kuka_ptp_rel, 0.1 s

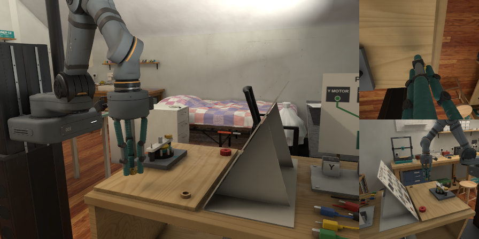R joints 11 12 21 117 -13 48 -79, 507 -157 67, 1 0 -100, 68 -74 0, 25. Torso joints 729. Base. Camera 891 -716 330, -40 90 -20, 92 40 -2

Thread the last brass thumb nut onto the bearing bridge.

PTP_REL {A1 -0.61, A2 -2.03, A3 -2.81, A4 0.93, A5 -0.44, A6 2.28, A7 -4.67}
GRIP(20.4)
